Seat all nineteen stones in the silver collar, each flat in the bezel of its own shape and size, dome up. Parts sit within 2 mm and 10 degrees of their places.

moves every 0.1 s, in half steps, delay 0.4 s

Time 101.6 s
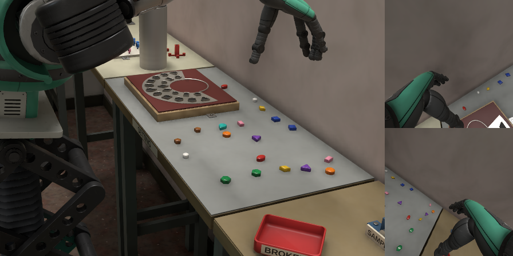C525 R546571481499600500592501539096t515488623i521606624m504606625r487607622l472604602e471541407 L532565603500600500408500461096t515512623i521394624m504394625r487393622l472396602e445557632

hold
B499503500
B497512500
B494525500
B492537499
B490545499
B488550499
B488552500
B488549499
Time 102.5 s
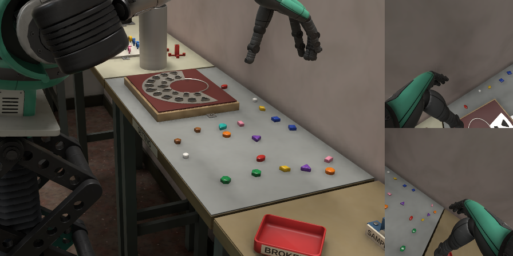C525 R543572485499600500592501539096t515488623i521606624m504606625r487607622l472604602e468541411 L529565607499600500408499461096t515512623i521394624m504394625r488393622l472396602e442557635

R501500498 B490544499
B491535499
B494525500
B497512500
hold
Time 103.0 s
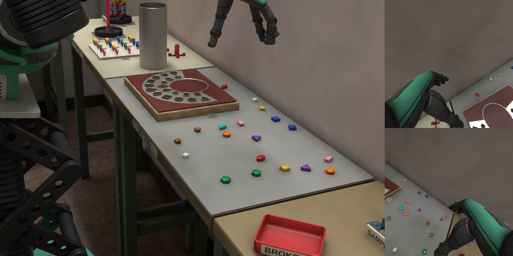C525 R528571505499600500592501539096t515488623i521606624m504606625r487607622l472604602e453541431 L514565627500600500408500461096t515512623i521394624m504394625r487393622l472396602e427557656

hold
hold
L497498501
hold
hold
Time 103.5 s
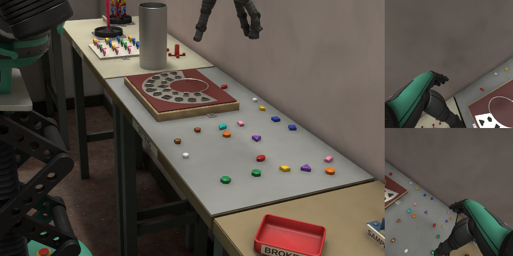C525 R522571513499600500592501539096t515488623i521606624m504606625r487607622l472604602e446541440 L507565636500600499408500461096t515512623i521394624m504394625r487393622l472396602e421557665

hold
hold
Re504508500
Re513530499
Re523548501
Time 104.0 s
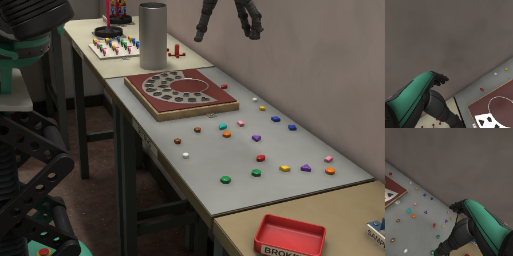C525 R522571513499600500592501539096t515488623i521606624m504606625r487607622l472604602e446541440 L507565636500600500408500461096t515512623i521394624m504394625r487393622l472396602e421557665

Re525554501
R501498498e518538503
Re508520501
hold
hold
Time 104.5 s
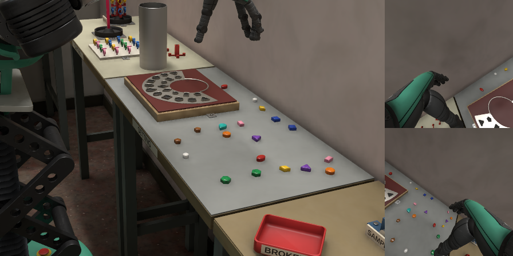C525 R522571513499600500592501539096t515488623i521606624m504606625r487607622l472604602e448546440 L507565635500600500408500461096t515512623i521394624m504394625r487393622l472396602e421557665

hold
hold
Rm500499500
Ri498500500m500488501r500494501l500499500
Ri496500500m500457488r500467498l502482507
Ri495500500m502442464r502438474l505451500
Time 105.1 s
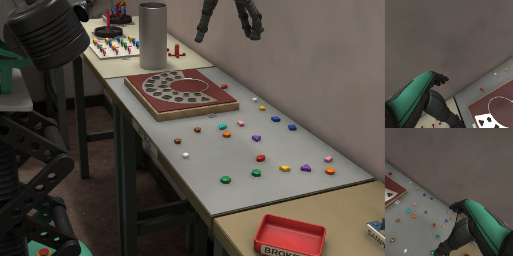C525 R522571513499600500592501539096t515488623i521606624m504606625r487607622l472604602e450551440 L508565635500600500408500461096t515512623i521394624m504394625r487393622l472396602e421557665

Rm502456455r502445453l507438474
Ri498500500m502480465r503469452l505456455
Rl503484459
Rm500498493r500499491l500499479
Rm500500495r500500498
R504504501t500505501i500495501r500501496l501500498e514524503 L500492500
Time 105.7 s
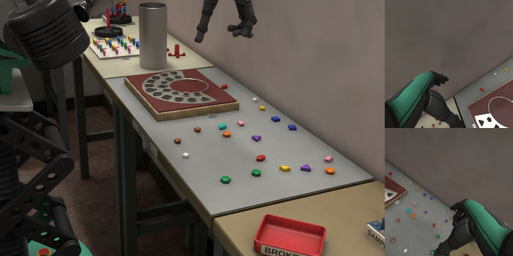C525 R522571513499600500592501539073t515488623i516605624m505548593r489546598l476555602e450551440 L508565635500600500408500461096t515512623i521394624m504394625r487393622l472396602e421557665

R515514510t500510501i500490501e539560515 L500476500
R525530523501498498500t500512501i500489501e548578525 L500456500
R536548534501496498500t500513500i500487500e548574532 L501436498
R540566535500496500500t500513500i500487500 L498436499
R541570538501496498500t500513500i500487500 L498448499
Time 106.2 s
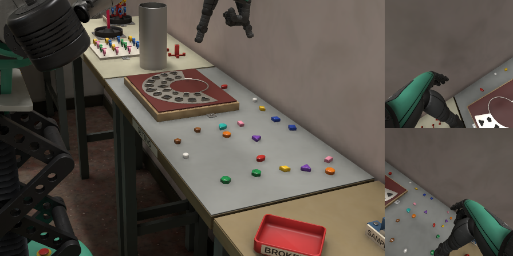C525 R522571513499600500592501539072t515488623i516605624m506544575r490540570l478538560e451552440 L508565635500600500408500461096t515512623i521394624m504394625r488393622l472396602e421557665

R539572537501496498500t500514500i500487500 L498470499
R538576534501496498500t500512500i500488500
R537578532501496498500t500510500i500495500
R533580530501496498500t500501500i500496500
R532578528501496498500t500502500i499498500
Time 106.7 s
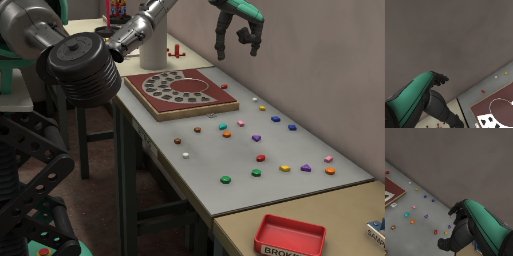C525 R531584521500600500591500542040t515509624i516583625m506544574r490540567l479539560e462570448 L508551635500600500408499461096t515512623i521394624m504394625r487393622l472396602e423550662

R530580527i500496500r500500499l500500499 L500498500
R528582526501498498500t501515497i501485497m500500498r500500497l500501498
R527584524501498498500t500502500i500498500m500500501r500500499l500501500
R526584521501498498500i499503500m500500501l500500501
R523582518501498498500
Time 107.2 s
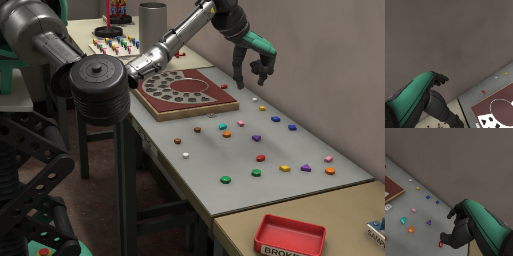C525 R539602529500600500589500545023t515520624i516573625m506544574r490540567l479539560e466581455 L508550635500600500408500461096t515512623i521394624m504394625r488393622l472396602e424549661

R516572515
R510556508
R504538506t500499500
R504516501
hold
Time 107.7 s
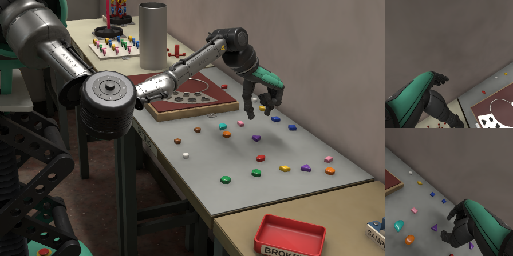C525 R546626535500600501588499547018t515524624i515570625m506544574r490540566l478539560e467590461 L508550635500600500408500461096t515512623i521394624m504394625r488393622l472396602e424549661

R500498500
hold
hold
hold
hold
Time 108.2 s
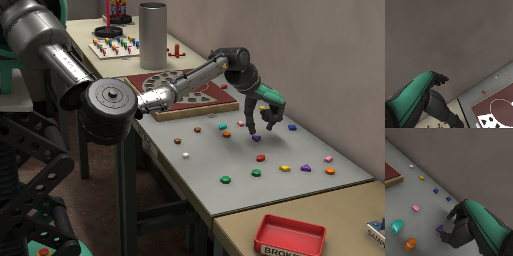C525 R548635537501600501588499547020t515523624i515571625m506544574r490540566l478539560e467593463 L508550635500600500408500461096t515512623i521394624m504394625r487393622l472396602e424549661

R494508500
R487518499
R490524498
R496522499
R500520500
R499516502
R500510500
hold
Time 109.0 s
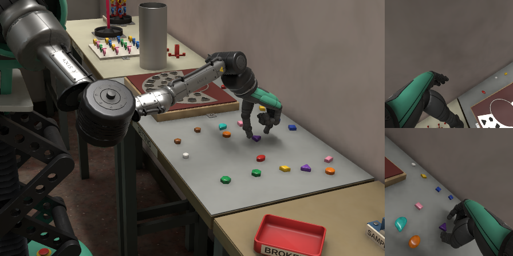C525 R546638536501600501588499547020t515523624i515571625m506544574r490540566l478539560e466594462 L508550635500600500408500461096t515512623i521394624m504394625r487393622l472396602e424549661

R500510500
hold
Rt500502500i500499500
R498506499t500505500i500497500
R497504501
Ri500497500
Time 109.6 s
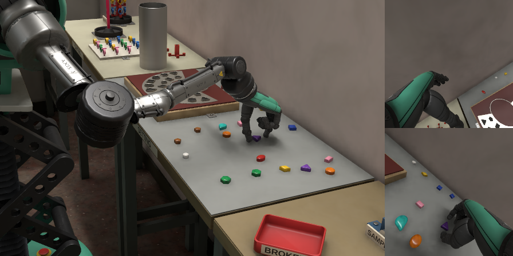C525 R546640536501600501588499547020t515522624i515571625m506544574r490540566l478539560e466595463 L507550635500600500408500461096t515512623i521394624m504394625r487393622l472396602e424549661

Rt501505500i500497500
R500504500t501505500i500497500
Rt501505500i500497500
Rt501506500i500496501
Rt501506500
Rt500506500i500495500
